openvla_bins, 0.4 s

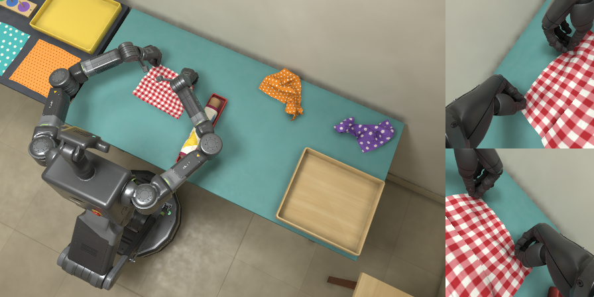R -176 -317 1759, -1 30 96, 21 -93 29, 0, tips 15 45 122, 21 55 124, 4 56 124, -13 53 122, -28 54 109. L -326 -414 1781, -2 29 96, -79 59 -19, 0, tips 14 -42 125, 21 -51 126, 4 -49 125, -13 -50 122, -28 -52 110. Base. Camera 1626, 1 -28 -96

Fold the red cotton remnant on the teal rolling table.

127 127 119 128 128 128 0 128 128 128 128 128 128 128 128 128 128 127 128 128 128 128 128 121 120 128 128 128 5 128 133 128 128 126 128 127 124 128 128 124 128 128 126 127 128 128 128
